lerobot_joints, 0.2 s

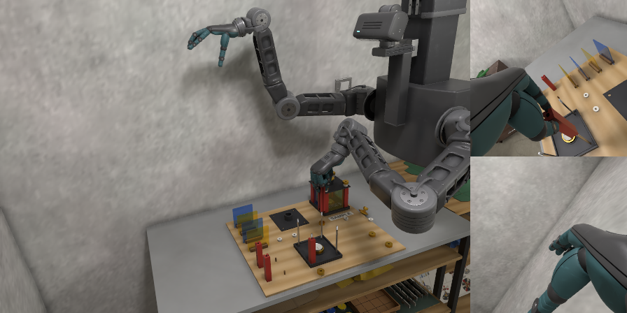R joints 89 13 -10 80 11 -94 8, 666 -286 709, 59 -6 -80, 80 -7 59, 96, tips 15 -12 123, 21 106 124, 4 106 125, -13 107 122. L joints 70 20 -78 130 38 -112 92, 380 -18 238, 1 1 -100, -100 1 -1, 5, tips 15 -32 124, 17 -59 126, 6 -45 63, -10 -43 56. Torso joints 354. Base. Camera 936 878 830, -25 -88 -39, -94 32 -10
{"right_j1.pos": 88.7, "right_j2.pos": 13.3, "right_j3.pos": -9.6, "right_j4.pos": 80.2, "right_j5.pos": 10.6, "right_j6.pos": -94.1, "right_j7.pos": 7.8, "right_grip.pos": 100, "right_thumb_x.pos": 14.9, "right_thumb_y.pos": -12.0, "right_thumb_z.pos": 123.1, "right_index_x.pos": 21.1, "right_index_y.pos": 105.7, "right_index_z.pos": 124.2, "right_middle_x.pos": 3.9, "right_middle_y.pos": 106.3, "right_middle_z.pos": 125.3, "right_ring_x.pos": -12.6, "right_ring_y.pos": 106.7, "right_ring_z.pos": 121.6, "left_j1.pos": 69.6, "left_j2.pos": 20.2, "left_j3.pos": -78.0, "left_j4.pos": 129.9, "left_j5.pos": 38.5, "left_j6.pos": -112.2, "left_j7.pos": 92.2, "left_grip.pos": 5, "left_thumb_x.pos": 15.3, "left_thumb_y.pos": -32.2, "left_thumb_z.pos": 124.0, "left_index_x.pos": 16.6, "left_index_y.pos": -59.2, "left_index_z.pos": 125.6, "left_middle_x.pos": 6.3, "left_middle_y.pos": -45.0, "left_middle_z.pos": 62.7, "left_ring_x.pos": -9.9, "left_ring_y.pos": -42.7, "left_ring_z.pos": 55.9, "t1.pos": 354.0, "forward.pos": 0.0, "left.pos": 0.0, "turn_left.pos": 0.0}

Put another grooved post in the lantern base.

{"right_j1.pos": 88.8, "right_j2.pos": 13.3, "right_j3.pos": -9.7, "right_j4.pos": 80.1, "right_j5.pos": 10.6, "right_j6.pos": -94.0, "right_j7.pos": 7.7, "right_grip.pos": 100, "right_thumb_x.pos": 14.9, "right_thumb_y.pos": -12.0, "right_thumb_z.pos": 123.1, "right_index_x.pos": 21.1, "right_index_y.pos": 105.6, "right_index_z.pos": 124.3, "right_middle_x.pos": 3.9, "right_middle_y.pos": 106.3, "right_middle_z.pos": 125.3, "right_ring_x.pos": -12.6, "right_ring_y.pos": 106.7, "right_ring_z.pos": 121.6, "left_j1.pos": 71.3, "left_j2.pos": 20.8, "left_j3.pos": -80.5, "left_j4.pos": 130.0, "left_j5.pos": 39.0, "left_j6.pos": -110.4, "left_j7.pos": 94.1, "left_grip.pos": 0, "left_thumb_x.pos": 17.8, "left_thumb_y.pos": -50.3, "left_thumb_z.pos": 118.0, "left_index_x.pos": 18.7, "left_index_y.pos": -42.1, "left_index_z.pos": 118.9, "left_middle_x.pos": 6.3, "left_middle_y.pos": -44.5, "left_middle_z.pos": 63.3, "left_ring_x.pos": -9.9, "left_ring_y.pos": -42.7, "left_ring_z.pos": 55.8, "t1.pos": 353.4, "forward.pos": 0.0, "left.pos": 0.0, "turn_left.pos": 0.0}
